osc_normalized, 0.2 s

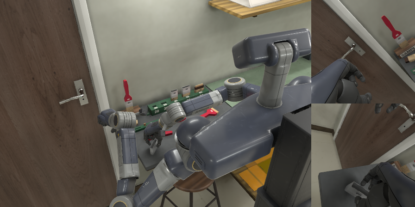R 445 212 43, 0 0 -100, 73 68 0, 15, tips 15 26 124, 15 67 125, 7 43 74, -10 41 66, -21 39 59. L 508 381 180, 33 14 -93, -93 -11 -35, 16, tips 15 -25 124, 15 -69 125, 7 -43 74, -10 -40 66, -21 -39 59. Base. Camera -401 527 959, 74 -30 -60, -42 -90 -7

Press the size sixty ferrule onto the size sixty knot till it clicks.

[0.001, -0.002, -0.025, 0.000, 0.000, 0.000, 0.84, 0.000, 0.006, 0.000, 0.000, -0.011, 0.000, 0.000, 0.000, 0.000, 0.000, 0.000, 0.000, 0.000, 0.000, 0.000, 0.000, 0.000, 0.000, 0.000, 0.000, 0.000, 0.69, 0.000, 0.000, 0.000, 0.000, 0.000, 0.000, 0.000, 0.000, 0.000, 0.000, 0.000, 0.000, 0.000, 0.000, 0.000, 0.000, 0.000, 0.000]
